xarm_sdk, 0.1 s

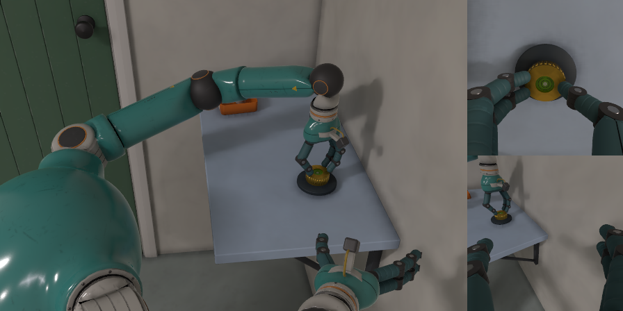R 498 -328 190, 75 61 -25, 65 -75 12, 126, tips 0 -75 146, 12 74 147, -12 74 147. L 635 46 53, 3 1 -100, -100 -9 -3, 33, tips 0 24 144, 12 -26 147, -12 -26 147. Base. Camera 87 -786 809, 30 75 -59, 93 -37 0
right.set_servo_cartesian([497.5, -327.8, 190.2, 153.5, -73.8, 66.3])
right.set_gripper_position(850)
right.move_thumb(0.0, -74.9, 145.6)
right.move_index(11.5, 73.6, 146.7)
right.move_middle(-11.5, 73.6, 146.7)
left.set_servo_cartesian([634.7, 45.8, 53.0, -178.2, 0.3, -84.8])
left.set_gripper_position(223)
left.move_thumb(0.0, 24.2, 144.4)
left.move_index(11.5, -25.7, 146.6)
left.move_middle(-11.5, -26.3, 146.7)
base.move(0.0, 0.0, 0.0)

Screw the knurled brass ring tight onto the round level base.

right.set_servo_cartesian([497.3, -327.7, 190.1, 153.5, -73.8, 66.3])
left.set_servo_cartesian([624.4, 49.8, 81.9, -175.4, -1.1, -84.8])
left.set_gripper_position(523)
left.move_thumb(0.0, 50.0, 145.3)
left.move_index(11.5, -49.0, 146.4)
left.move_middle(-11.5, -49.0, 146.5)
base.move(0.0, -0.1, 0.0)
